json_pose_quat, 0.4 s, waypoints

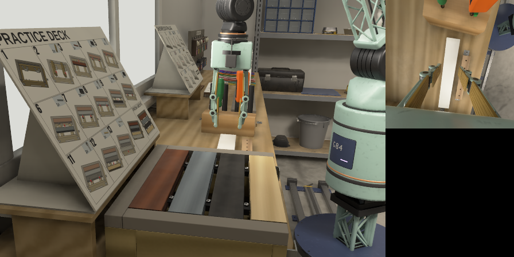R 671 56 94, 0 0 -100, -87 49 0, 61. Base. Camera 1185 1058 388, -35 -89 -28, -93 36 3
{"arm": {"position": [0.671, 0.056, 0.094], "rotation": [0.000, 0.505, -0.863, 0.001], "gripper": 0.061}, "base": [0.000, 0.000, 0.000]}

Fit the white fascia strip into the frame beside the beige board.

{"arm": {"position": [0.699, 0.106, 0.031], "rotation": [0.001, 0.505, -0.863, 0.001]}}
